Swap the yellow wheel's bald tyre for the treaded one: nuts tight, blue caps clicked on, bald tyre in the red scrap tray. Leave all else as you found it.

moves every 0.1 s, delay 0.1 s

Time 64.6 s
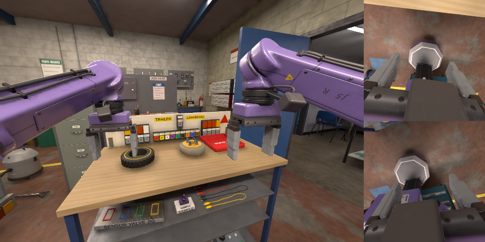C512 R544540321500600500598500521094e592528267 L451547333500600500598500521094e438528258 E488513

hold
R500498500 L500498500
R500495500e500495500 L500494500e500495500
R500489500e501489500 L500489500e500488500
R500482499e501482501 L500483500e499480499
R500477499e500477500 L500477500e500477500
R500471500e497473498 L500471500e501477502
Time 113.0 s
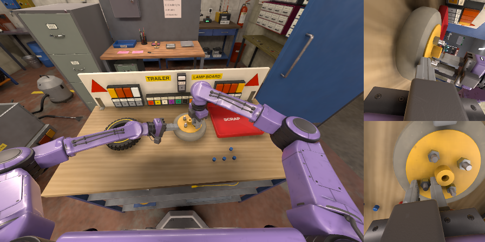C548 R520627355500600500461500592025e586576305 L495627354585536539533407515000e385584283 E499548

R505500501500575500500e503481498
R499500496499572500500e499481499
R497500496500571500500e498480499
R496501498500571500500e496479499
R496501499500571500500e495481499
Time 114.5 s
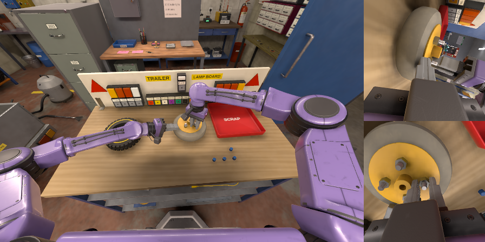C548 R518627353500600500591500458019e583557303 L495627353585536539533407515000e385584282 E499548

R504500501500429500500e509522501
R504500502500429500500e506523502
R504500503500429500500e505519501
R503500503500429500500e503518501
R502500504500429500500e500519502
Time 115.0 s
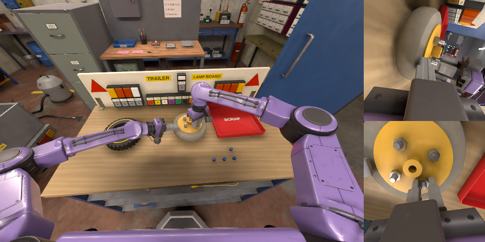C548 R520627353500600500584500554018e587566303 L495627353585536539533407515000e385584282 E499548

R502500505500429500500e499520502
R501500505500430500500e498519502
R500500505500430500500e497519501
R499500505500429500500e496518501
R498500505500433500500e495516501
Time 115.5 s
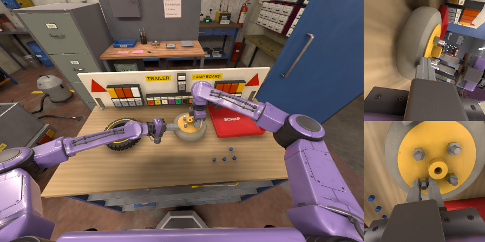C548 R521627355500600500488500599018e587575304 L495626353585536539533407515000e385584282 E499548

R498500504500454500500e495512501
R499500502500482500510e500505499
R501500500500519500504
R502500499500548500500e506487498
R501501498500566500500
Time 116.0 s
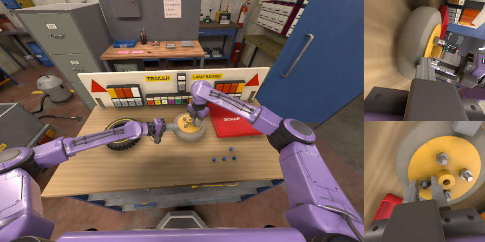C548 R520627356500600500429500571022e585579305 L494626353585536539533407515000e385584282 E499548

R501501496500571500500e505483498
R501501496500571500500e504482498
R500500496500571500500e503484498
R498500497500571500500e501481498
R497500497500571500500
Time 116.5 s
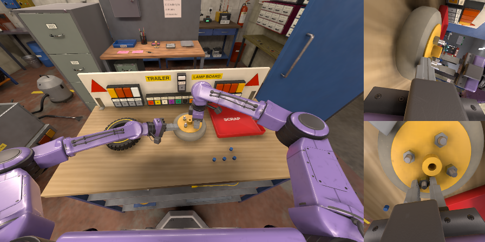C548 R521627354500600500529500596022e587571304 L495626353585536539533407515000e385584282 E499548

R496501498500570500500e496480499
R496500499500570501500e496483499
R496501500500571501500e496483498
R496500500500571501500e494480498
R496500501499571500500e490480499
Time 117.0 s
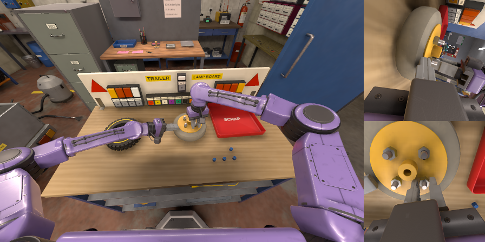C548 R519627353500600500599500516022e586562303 L495627353585536539533407515000e385584282 E499548

R496500502499567500500e490481498
R498500503500546500500e493488499
R499501502500518500478
R502500500500481500500
R503500499500452500500e508513501
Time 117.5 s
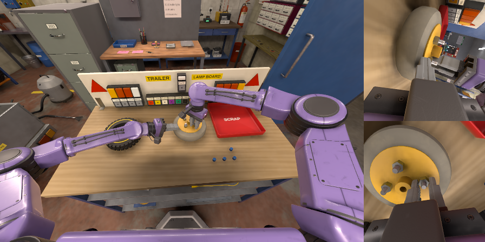C548 R518627353500600500578500437020e582555303 L495627353585536539533407515000e385584282 E499548

R504500499500435500500
R505500500500430500500e509521502
R504500501500429500500e509522501
R504500502500429500500e506522502
R504500503500429500500e504521502
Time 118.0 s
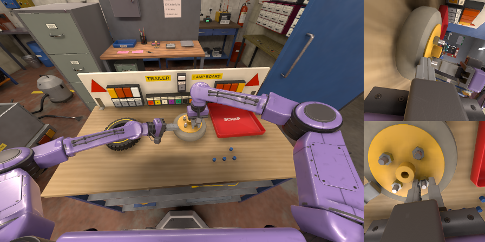C548 R519626353500600500597500523018e586563303 L495626353585536539533407515000e385584282 E499548

R503500504500429500500e503518501
R502500504500429500500e502520501
R501500505500429500500e500519501
R500500505500429500500e498519502
R499500505500429500500e495519502
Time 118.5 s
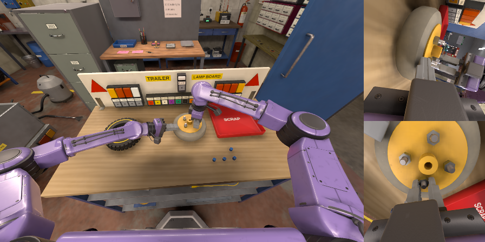C548 R521627354500600500521500598018e587572304 L495627353585536539533407515000e385584282 E499548

R498500504500429500500e496518501
R497500504500434500500e495515501
R498501502500454500500e496510501
hold
R499501500500494500500
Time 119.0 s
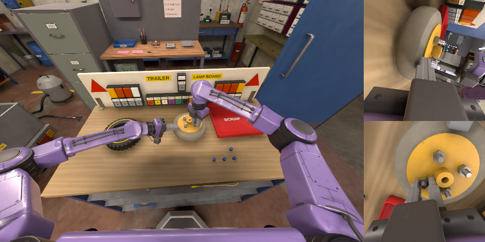C548 R520626356500600500431500573018e585579304 L495626353585536539533407515000e385584282 E499548

hold
hold
R501501499500524500510
R501501497500549500504e503488500
R502501496500566500500
